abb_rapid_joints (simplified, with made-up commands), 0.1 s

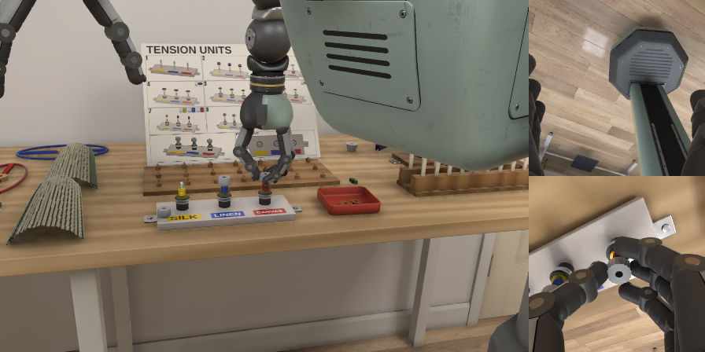R joints 103 24 -119 110 -64 4 -51, 469 -102 74, 0 1 -100, -71 -70 0, 16, tips 0 -16 144, 23 7 144, 0 18 147, -23 7 144. L joints 147 53 -123 140 -75 32 -99, 360 245 282, 0 0 -100, 0 -100 0, 126, tips 0 76 145, 23 -74 147, 0 -74 147, -23 -74 147. Torso joints 709. Base. Camera -178 380 356, 76 -56 -34, -59 -81 2
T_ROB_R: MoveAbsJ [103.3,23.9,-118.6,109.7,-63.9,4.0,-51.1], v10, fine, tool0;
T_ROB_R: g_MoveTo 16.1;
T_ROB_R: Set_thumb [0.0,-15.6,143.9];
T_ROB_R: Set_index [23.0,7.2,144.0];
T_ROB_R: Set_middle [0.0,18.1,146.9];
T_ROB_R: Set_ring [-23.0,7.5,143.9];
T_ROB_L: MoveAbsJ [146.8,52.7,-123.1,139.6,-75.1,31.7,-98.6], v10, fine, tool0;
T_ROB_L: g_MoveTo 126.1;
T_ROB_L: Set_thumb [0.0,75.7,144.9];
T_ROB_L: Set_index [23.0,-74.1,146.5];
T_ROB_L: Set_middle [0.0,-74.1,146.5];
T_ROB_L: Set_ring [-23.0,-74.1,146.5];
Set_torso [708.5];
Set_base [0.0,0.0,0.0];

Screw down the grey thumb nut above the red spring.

T_ROB_R: MoveAbsJ [102.3,24.7,-116.5,109.9,-65.8,3.6,-21.9], v100, fine, tool0;
T_ROB_R: g_MoveTo 1.4;
T_ROB_R: Set_thumb [0.0,-3.1,138.8];
T_ROB_R: Set_index [23.0,6.5,144.0];
T_ROB_R: Set_middle [0.0,5.5,142.8];
T_ROB_R: Set_ring [-23.0,6.9,144.0];
T_ROB_L: MoveAbsJ [147.2,52.7,-122.9,139.5,-75.3,32.1,-98.7], v20, fine, tool0;
Set_torso [705.8];
Set_base [-0.1,0.0,0.0];
